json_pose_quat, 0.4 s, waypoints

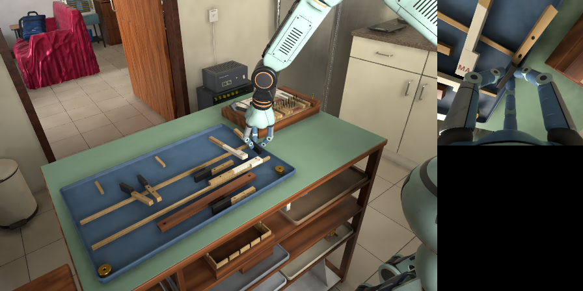R 493 212 855, 16 0 -99, -1 -100 0, 14, tips 0 -18 147, 13 8 146, -10 7 147. Base. Camera -158 784 1415, 70 -46 -55, -57 -82 -5
{"arm": {"position": [0.493, 0.212, 0.855], "rotation": [0.002, 0.997, -0.003, 0.080], "gripper": 0.014, "thumb": [0.000, -0.018, 0.147], "index": [0.013, 0.008, 0.146], "middle": [-0.010, 0.007, 0.147]}, "base": [0.000, 0.000, 0.000]}

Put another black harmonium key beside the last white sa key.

{"arm": {"position": [0.493, 0.212, 0.859], "rotation": [0.000, 0.997, 0.001, 0.080], "gripper": 0.000, "thumb": [0.000, 0.000, 0.139], "index": [-0.004, -0.003, 0.136], "middle": [0.006, -0.004, 0.136]}}
